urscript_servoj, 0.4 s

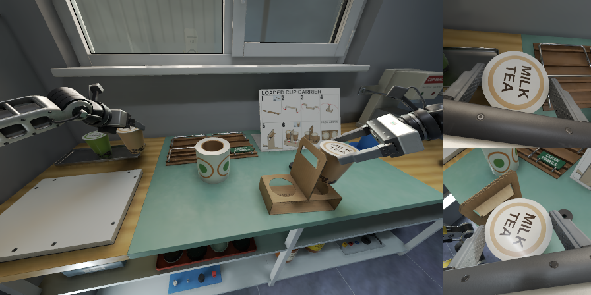R joints 112 75 -106 92 -42 66 -61, 481 -294 992, 28 72 -63, 93 -36 0, 92. L joints 98 65 -92 90 -113 50 34, 622 383 975, 78 1 -63, 1 -100 -1, 92. Torso joints 311. Base. Head 3 32. Camera 130 5 1206, 85 5 -53, 6 -100 0
servoj([1.9573, 1.3095, -1.8502, 1.6001, -0.7268, 1.1452, -1.0568]) # right
rq_move(43) # right
servoj([1.7057, 1.1386, -1.6136, 1.5753, -1.9759, 0.8672, 0.5994]) # left
rq_move(42) # left
set_torso([0.311])
set_base([0.000, 0.000, 0.0000])
set_head([0.0564, 0.5592])

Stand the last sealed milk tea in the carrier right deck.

servoj([1.9180, 1.2986, -1.8565, 1.6555, -0.7385, 1.0770, -1.0524]) # right
rq_move(50) # right
servoj([1.6883, 1.2746, -1.5618, 1.8685, -1.7479, 0.8112, 0.3031]) # left
rq_move(49) # left
set_base([0.000, 0.000, -0.0001])
